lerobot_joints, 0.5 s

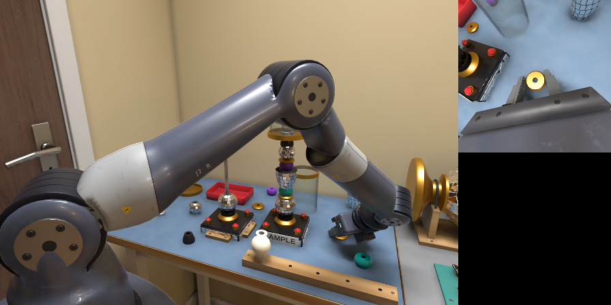R joints 42 73 57 55 58 64, 610 -289 16, 54 45 -71, 64 -77 0, 40. Torso joints 461. Base. Camera -122 -348 458, 84 45 -29, 46 -89 -4
{"j1.pos": 42.2, "j2.pos": 72.7, "j3.pos": 56.9, "j4.pos": 55.0, "j5.pos": 58.0, "j6.pos": 63.7, "grip.pos": 37, "t1.pos": 461.0, "forward.pos": 0.0, "left.pos": 0.0, "turn_left.pos": 0.0}

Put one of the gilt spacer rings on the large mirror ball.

{"j1.pos": 42.3, "j2.pos": 60.6, "j3.pos": 69.9, "j4.pos": 54.7, "j5.pos": 58.8, "j6.pos": 61.8, "grip.pos": 31, "t1.pos": 461.0, "forward.pos": -0.2, "left.pos": 0.1, "turn_left.pos": 0.0}
